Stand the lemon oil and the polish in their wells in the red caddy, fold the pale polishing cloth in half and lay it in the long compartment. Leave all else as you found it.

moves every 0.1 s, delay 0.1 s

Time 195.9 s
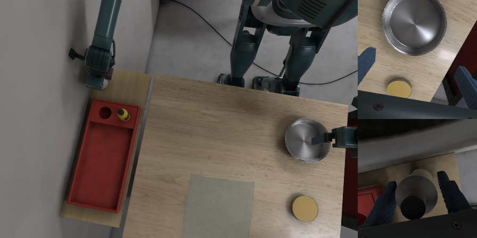C580 R427722325469595506517500598048e472640385 L608688266501600501600500493110e677638295

R500500500500500500460
R500500500500500500490
R500500500500500500490
R501494500500500500490
R503483499
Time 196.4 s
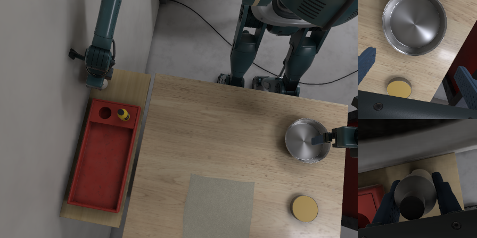C580 R427721325469595506517500598041e472640386 L608688266501600501600499493110e677638295

R505473496500498500500
R506470490500495500500
R505477483500490500500
R504490477500486500500
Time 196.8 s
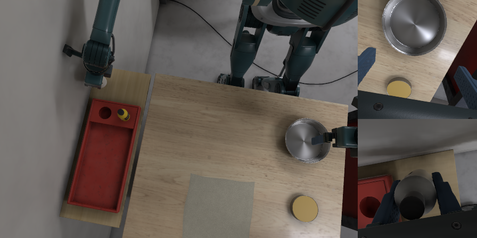C580 R429710321468595503509500600041e472637387 L608688266501600501600500493110e677638295

R504498473500484500500
R504500472500484500500
R504500471500484500500
R504500472500483500500
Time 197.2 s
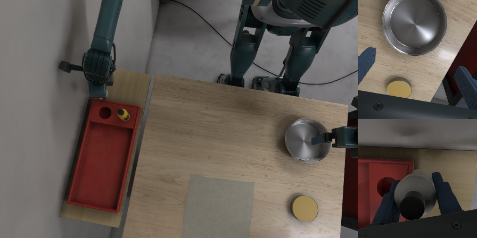C580 R431709309469595496485500599041e471646382 L608688266501600501600500493110e677638295

R504499472499483501500
R505499473499484501500
R504502477500487500500
R502507485500491500500
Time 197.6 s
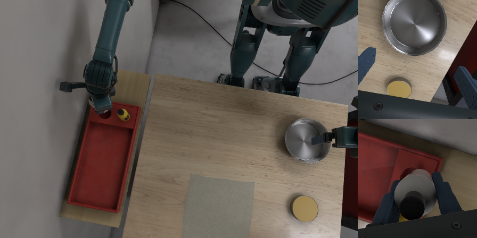C580 R433710297471595488462500593041e470656376 L608688266501600501600500493110e677638295

R501507492500495500500
R501503497
hold
hold
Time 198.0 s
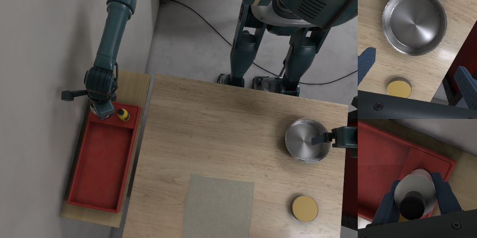C580 R434712295471595487458500591041e470659374 L608688266501600501600500493110e677638295

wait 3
R499500501
hold
R500499501
hold
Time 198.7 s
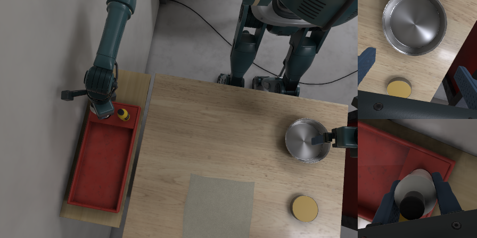C580 R433712295471595487458500591041e470658374 L608688266501600501600500493110e677638295

hold
R501504500
R501509500
R501511499
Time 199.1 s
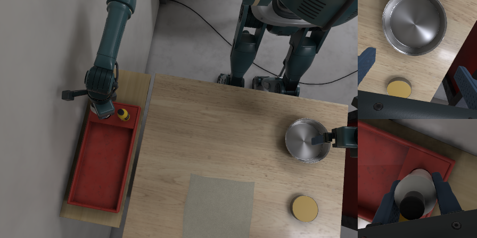C580 R434714296471595487458500591041e470658375 L608688266501600501600500493110e677638295

R500512500
R500513500
R500513500
R500507500
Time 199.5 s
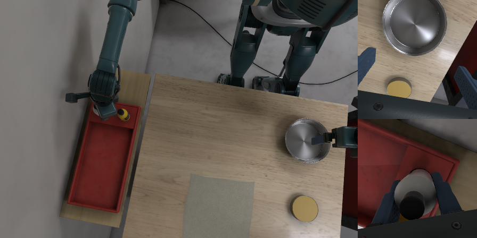C580 R434719295471595487458500591041e470660374 L608688266501600501600500493110e677638295

R500502500
hold
hold
R500500500500500500519 L499502499501496501460
L498504497502491502460
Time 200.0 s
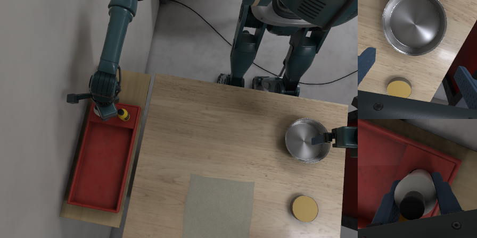C580 R434720295471595487458500591043e470660374 L608689266500600501600500496105e677638295

L497506496503486503460
R500498500 L497507496504484503464
R502487501 L497507495505483503500
R504473502 L496507495504483504500
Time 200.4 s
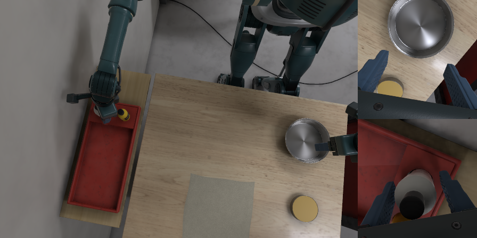C580 R434718296471595487458500591060e470659375 L607692264495600507598504519069e676641294

R505459503 L496507495504483504500
R508453502500499500500 L497507495504482504500
R518460494500496500500 L496507495504482503500
R529473486501493499500 L496507494504483503500
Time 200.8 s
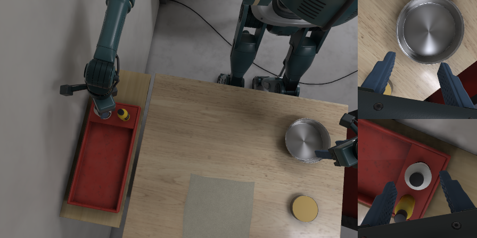C580 R439700295471595486456500590060e470655376 L605695261487599510589507545060e677644294

R537487478501490499500 L496509494504483504500
R542497472501487499500 L496510494504483504500
R546501470502486499500 L497510494504483504500
R546502470502487499500 L496510494504483504500
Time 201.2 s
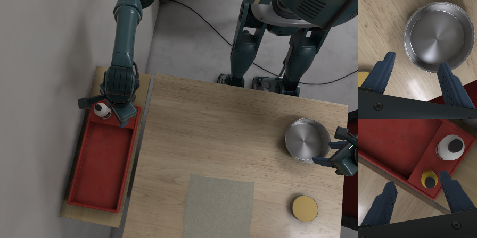C580 R457696284476596483440499580060e472665365 L603699259479597512574508567060e678647293

R546503471501487500500 L496511494504483503500
R545503471501487500500 L496512494504483503500
R545505471501486499500 L496513494504482504500
R545507471501486498500 L497514493504482504500
